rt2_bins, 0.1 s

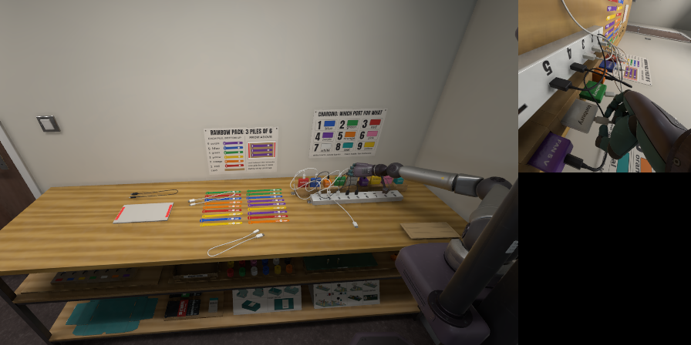R 759 82 120, 87 5 -50, -5 100 1, 7, tips 17 31 106, 18 63 108, 7 45 71, -10 40 64, -22 39 56. Base. Camera -382 621 823, 85 -1 -52, -1 -100 0

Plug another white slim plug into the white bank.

0 128 128 131 128 124 128 226 128 128 128 128 127 128 128 128 130 128 128 128 129 128 129 128 128 128
